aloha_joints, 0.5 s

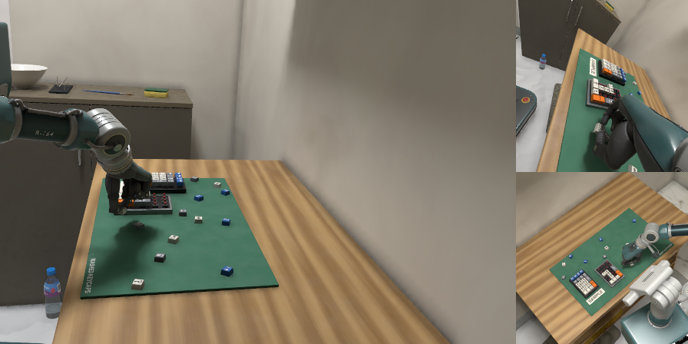R joints 91 67 -108 118 104 -44 -35, 429 -140 44, -1 -1 -100, 24 97 -1, 5, tips 18 33 107, 19 60 108, 7 45 64, -10 42 58, -21 41 52. Torso joints 648. Base. Camera 634 -1065 463, 8 95 -32, 99 -5 9
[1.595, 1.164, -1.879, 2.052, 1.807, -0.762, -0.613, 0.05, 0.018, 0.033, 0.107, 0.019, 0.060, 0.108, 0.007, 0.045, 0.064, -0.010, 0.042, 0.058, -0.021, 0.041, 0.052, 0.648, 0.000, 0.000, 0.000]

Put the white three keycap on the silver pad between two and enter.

[1.576, 1.071, -1.876, 2.288, 0.965, -0.814, 0.710, 0.00, 0.018, 0.037, 0.105, 0.018, 0.056, 0.107, 0.007, 0.045, 0.064, -0.010, 0.042, 0.058, -0.021, 0.041, 0.052, 0.646, 0.000, 0.000, 0.000]
